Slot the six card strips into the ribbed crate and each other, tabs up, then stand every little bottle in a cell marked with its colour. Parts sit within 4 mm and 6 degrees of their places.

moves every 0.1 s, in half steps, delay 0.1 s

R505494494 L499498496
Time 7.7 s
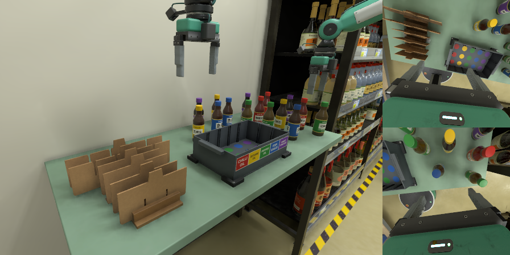C520 R622535452501600499575500567110e691437407 L502514397499600500575500567110e451455319

B504497495
R503496495 B515489483
B527479469
B535472460
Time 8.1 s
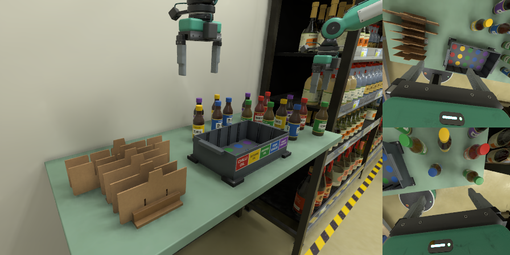C520 R627534454501600500577499564110e693437407 L505513402500600501577500564110e452455325

B536471459
L505500503 B530476466
B517487480
hold
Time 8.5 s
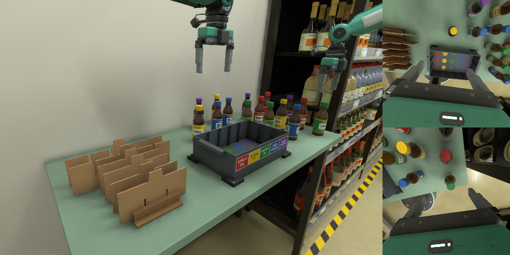C520 R645537469500600498583501556110e706438412 L519515431499600499583501556110e457455357

hold
hold
hold
hold
